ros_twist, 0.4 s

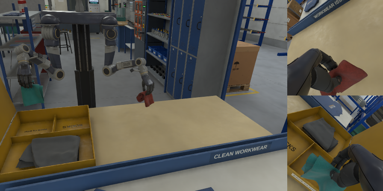R 344 -348 282, 5 1 -100, 99 14 5, 6, tips 14 39 123, 21 60 125, 4 61 125, -13 56 122, -28 57 109. L 343 433 163, -9 -4 -100, -92 -38 9, 10, tips 16 -36 123, 21 -62 126, 5 -61 125, -13 -57 122, -28 -57 109. Base. Camera 1746 -30 809, -87 28 -41, 29 96 4

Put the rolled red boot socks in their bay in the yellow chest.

right_twist: {linear: {x: 0.000, y: 0.001, z: 0.000}, angular: {x: 0.00, y: 0.00, z: 0.00}}
right_gripper: {position: 0.000}
right_thumb: {thumb_x: 0.000, thumb_y: 0.000, thumb_z: 0.000}
right_index: {index_x: 0.000, index_y: 0.000, index_z: 0.000}
right_middle: {middle_x: 0.000, middle_y: 0.000, middle_z: 0.000}
right_ring: {ring_x: 0.000, ring_y: 0.000, ring_z: 0.000}
right_little: {little_x: 0.000, little_y: 0.000, little_z: 0.000}
left_twist: {linear: {x: 0.015, y: -0.038, z: 0.016}, angular: {x: 0.01, y: -0.02, z: -0.06}}
left_gripper: {position: 0.000}
left_thumb: {thumb_x: 0.000, thumb_y: 0.000, thumb_z: 0.000}
left_index: {index_x: 0.000, index_y: 0.000, index_z: 0.000}
left_middle: {middle_x: 0.000, middle_y: 0.000, middle_z: 0.000}
left_ring: {ring_x: 0.000, ring_y: 0.000, ring_z: 0.000}
left_little: {little_x: 0.000, little_y: 0.000, little_z: 0.000}
cmd_vel: {linear: {x: 0.000, y: 0.000}, angular: {z: 0.000}}
